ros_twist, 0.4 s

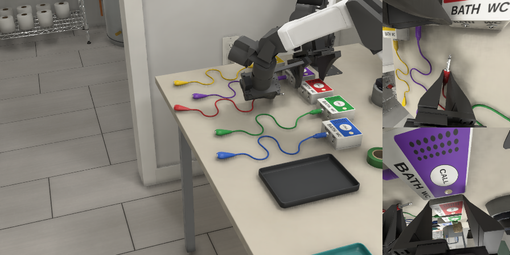R 184 -134 32, 0 48 -88, -100 -1 0, 70. L 312 -119 20, -14 -52 -84, 4 85 -53, 12. Camera 880 1035 716, -23 -81 -53, -96 29 -3

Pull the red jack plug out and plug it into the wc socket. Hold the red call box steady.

right_twist: {linear: {x: -0.017, y: 0.000, z: 0.000}, angular: {x: 0.02, y: -0.01, z: -0.03}}
right_gripper: {position: 0.060}
left_twist: {linear: {x: -0.077, y: 0.011, z: -0.009}, angular: {x: 0.09, y: 0.19, z: -0.08}}
left_gripper: {position: 0.002}
